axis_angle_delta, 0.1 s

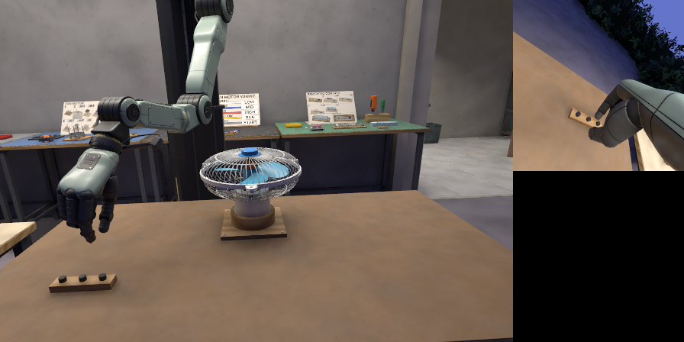R 423 -592 105, -8 -9 -99, 59 -80 3, 9, tips 19 36 149, 21 76 150, 8 52 90, -14 49 80. Base. Camera 1068 -725 390, -71 64 -29, 68 73 -4

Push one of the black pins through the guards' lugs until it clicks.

position: -0.4 -3.9 -2.5; rotation: -0.47 0.35 0.81 7.7; gripper: 1.0; thumb: 0.0 0.0 0.0; index: 0.0 0.0 0.0; middle: 0.0 0.0 0.0; ring: 0.0 0.0 0.0
base: 0.0 0.0 0.0
